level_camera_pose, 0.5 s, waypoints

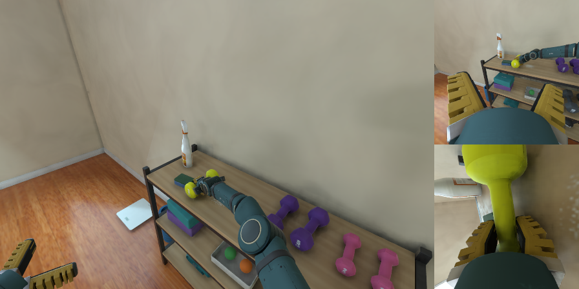R -87 638 775, -37 57 73, 45 80 -40, 29. L -365 424 275, 33 7 94, 93 17 -33, 87. Camera 676, 0 47 88, 100 0 0
R478659444463557573545580460029 L409606319533507594593517467087

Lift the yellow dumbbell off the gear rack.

R478660444463557573545580460003
